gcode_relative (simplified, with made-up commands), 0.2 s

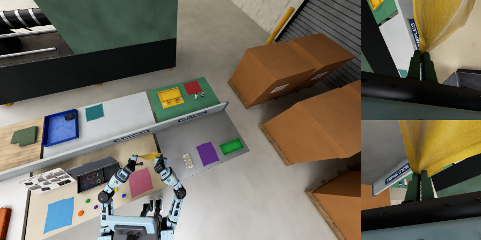R 633 -184 569, 62 1 -79, 14 98 11, 5. L 631 65 567, 61 -1 -79, -76 26 -59, 5. Base. Camera 413 -295 1829, 44 -7 -90, -4 -100 6

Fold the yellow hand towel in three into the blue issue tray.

T1 G91 G1 X0.0 Y0.0 Z0.0 A0.0 B0.0 C0.0 S6.1
T2 G91 G1 X0.0 Y0.0 Z0.0 A0.0 B0.0 C0.0 S6.2
M100 (base) -2.4 -30.6 -3.9
